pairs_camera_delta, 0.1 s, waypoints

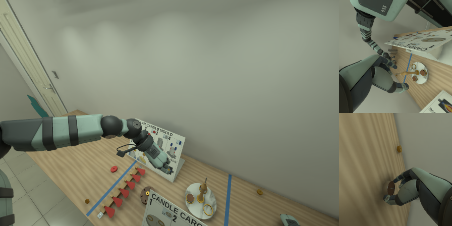R 538 538 517, 36 86 37, 34 -49 80, 27, tips 12 12 104, 13 66 105, 5 36 62, -8 34 55. L -28 215 454, 26 67 70, -70 -37 61, 33, tips 13 -8 105, 13 -70 105, 5 -36 62, -8 -34 55. Base. Camera 748, 0 -86 -51

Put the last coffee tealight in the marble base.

R: position x=+1 y=+2 z=+1 rotation rx=+0.1 ry=-0.8 rz=+0.4 grip=-8 thumb thumb_x=+0 thumb_y=+5 thumb_z=+0 index index_x=+0 index_y=-7 index_z=+0 middle middle_x=+0 middle_y=+0 middle_z=+0 ring ring_x=+0 ring_y=+0 ring_z=+0 | L: position x=+0 y=+0 z=-1 rotation rx=-0.1 ry=+0.5 rz=+0.4 grip=+1 thumb thumb_x=+0 thumb_y=+0 thumb_z=+0 index index_x=+0 index_y=+0 index_z=+0 middle middle_x=+0 middle_y=+0 middle_z=+0 ring ring_x=+0 ring_y=+0 ring_z=+0 | base forward=+0 left=+0 turn_left=+0.0
